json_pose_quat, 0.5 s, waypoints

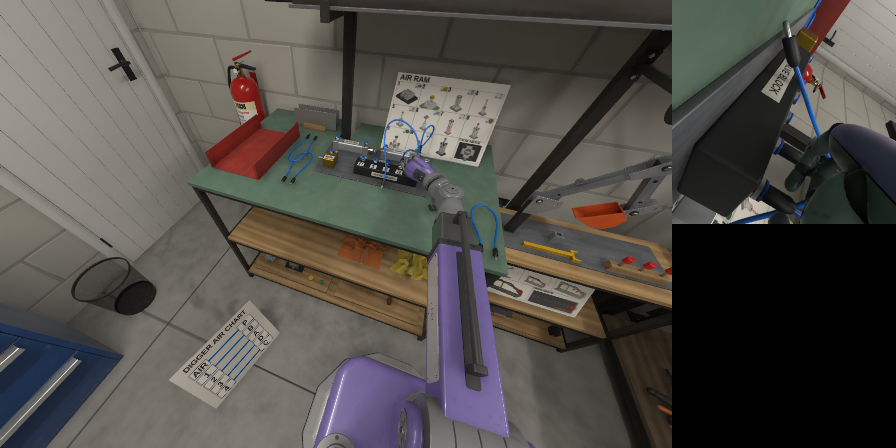R 802 161 903, 99 0 -11, 0 100 9, 7, tips 18 29 104, 18 66 105, 6 36 85, -8 32 78, -18 32 69. Base. Head 20 50. Camera 28 198 1394, 60 22 -77, 34 -94 0
{"arm": {"position": [0.802, 0.161, 0.903], "rotation": [0.667, 0.030, 0.743, 0.030], "gripper": 0.007, "thumb": [0.018, 0.029, 0.104], "index": [0.018, 0.066, 0.105], "middle": [0.006, 0.036, 0.085], "ring": [-0.008, 0.032, 0.078], "little": [-0.018, 0.032, 0.069]}, "base": [0.000, 0.000, 0.000], "head": [0.350, 0.874]}

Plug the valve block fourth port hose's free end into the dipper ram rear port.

{"arm": {"position": [0.770, 0.169, 0.926], "rotation": [0.650, 0.025, 0.758, 0.042], "gripper": 0.006, "thumb": [0.017, 0.028, 0.104], "middle": [0.006, 0.036, 0.086], "little": [-0.018, 0.032, 0.071]}}
